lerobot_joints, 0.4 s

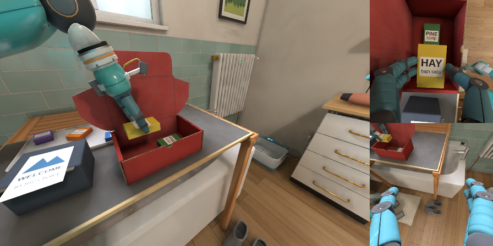R joints 22 62 19 94 100 -84 44, 483 -398 236, 45 63 -63, 81 -58 0, 126, tips 0 -75 146, 12 74 147, -12 74 147. L joints 56 50 -36 109 67 -89 95, 485 145 128, 20 -26 -95, -78 -62 0, 50, tips 0 34 145, 12 -33 147, -12 -33 146. Torso joints 469. Base. Head 4 27. Camera 199 6 279, 89 6 -46, 7 -100 0
{"right_j1.pos": 21.6, "right_j2.pos": 61.8, "right_j3.pos": 19.1, "right_j4.pos": 94.5, "right_j5.pos": 99.8, "right_j6.pos": -83.6, "right_j7.pos": 44.1, "right_grip.pos": 100, "right_thumb_x.pos": 0.0, "right_thumb_y.pos": -75.0, "right_thumb_z.pos": 145.6, "right_index_x.pos": 11.5, "right_index_y.pos": 73.7, "right_index_z.pos": 146.7, "right_middle_x.pos": -11.5, "right_middle_y.pos": 73.7, "right_middle_z.pos": 146.7, "left_j1.pos": 56.3, "left_j2.pos": 49.6, "left_j3.pos": -36.0, "left_j4.pos": 109.2, "left_j5.pos": 67.2, "left_j6.pos": -89.2, "left_j7.pos": 95.4, "left_grip.pos": 40, "left_thumb_x.pos": 0.0, "left_thumb_y.pos": 33.9, "left_thumb_z.pos": 145.2, "left_index_x.pos": 11.5, "left_index_y.pos": -33.3, "left_index_z.pos": 146.6, "left_middle_x.pos": -11.5, "left_middle_y.pos": -33.4, "left_middle_z.pos": 146.5, "t1.pos": 469.5, "forward.pos": 0.0, "left.pos": 0.0, "turn_left.pos": 0.0, "pan.pos": 3.9, "tilt.pos": 27.3}

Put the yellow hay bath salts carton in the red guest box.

{"right_j1.pos": 21.6, "right_j2.pos": 61.8, "right_j3.pos": 19.1, "right_j4.pos": 94.4, "right_j5.pos": 99.8, "right_j6.pos": -83.6, "right_j7.pos": 44.0, "right_grip.pos": 100, "right_thumb_x.pos": 0.0, "right_thumb_y.pos": -74.9, "right_thumb_z.pos": 145.6, "right_index_x.pos": 11.5, "right_index_y.pos": 73.6, "right_index_z.pos": 146.8, "right_middle_x.pos": -11.5, "right_middle_y.pos": 73.6, "right_middle_z.pos": 146.8, "left_j1.pos": 55.8, "left_j2.pos": 49.1, "left_j3.pos": -36.4, "left_j4.pos": 108.2, "left_j5.pos": 66.7, "left_j6.pos": -88.6, "left_j7.pos": 94.7, "left_grip.pos": 28, "left_thumb_x.pos": 0.0, "left_thumb_y.pos": 25.0, "left_thumb_z.pos": 143.6, "left_index_x.pos": 11.5, "left_index_y.pos": -25.6, "left_index_z.pos": 145.5, "left_middle_x.pos": -11.5, "left_middle_y.pos": -27.4, "left_middle_z.pos": 145.8, "t1.pos": 469.5, "forward.pos": 0.0, "left.pos": 0.0, "turn_left.pos": 0.0, "pan.pos": 3.9, "tilt.pos": 27.3}
